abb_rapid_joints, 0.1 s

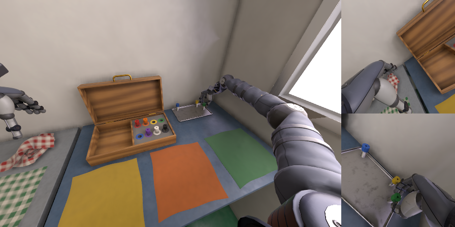R joints 86 55 -83 53 96 -55 -16, 683 -483 51, 0 0 -100, 98 18 0, 23, tips 15 28 124, 24 66 125, 6 66 125, -10 40 65, -21 39 59. L joints 127 62 -100 109 87 -81 48, 520 279 255, 0 0 -100, -100 0 0, 96, tips 15 12 123, 21 -106 124, 4 -106 125, -13 -107 122, -28 -104 102. Torso joints 554. Base. Head -20 37. Camera 132 -30 479, 75 -27 -61, -34 -94 0
T_ROB_R: MoveAbsJ [85.5,55.3,-82.8,53.0,95.6,-55.4,-15.9], vmax, fine, tool0;
T_ROB_R: g_MoveTo 23.3;
T_ROB_R: Set_thumb [15.3,28.0,123.6];
T_ROB_R: Set_index [23.8,66.3,125.2];
T_ROB_R: Set_middle [6.1,66.2,124.7];
T_ROB_R: Set_ring [-9.8,40.0,65.5];
T_ROB_R: Set_little [-21.4,39.4,58.9];
T_ROB_L: MoveAbsJ [127.2,62.0,-99.5,109.4,87.0,-81.2,47.6], vmax, fine, tool0;
T_ROB_L: g_MoveTo 96.0;
T_ROB_L: Set_thumb [15.1,12.0,123.1];
T_ROB_L: Set_index [21.1,-105.7,124.2];
T_ROB_L: Set_middle [4.0,-106.3,125.3];
T_ROB_L: Set_ring [-12.5,-106.9,121.6];
T_ROB_L: Set_little [-28.2,-104.4,102.2];
Set_torso [554.0];
Set_base [0.0,0.0,0.0];
Set_head [-20.0,37.3];

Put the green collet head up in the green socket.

T_ROB_R: g_MoveTo 18.1;
T_ROB_R: Set_thumb [15.2,29.6,124.1];
T_ROB_R: Set_index [23.7,62.9,125.3];
T_ROB_R: Set_middle [6.1,62.2,125.7];
T_ROB_R: Set_ring [-9.8,40.0,66.9];
T_ROB_R: Set_little [-21.2,39.7,59.9];
T_ROB_L: Set_thumb [15.0,12.0,123.1];
T_ROB_L: Set_index [21.1,-105.6,124.2];
T_ROB_L: Set_middle [4.0,-106.2,125.3];
Set_base [-0.2,0.0,0.0];
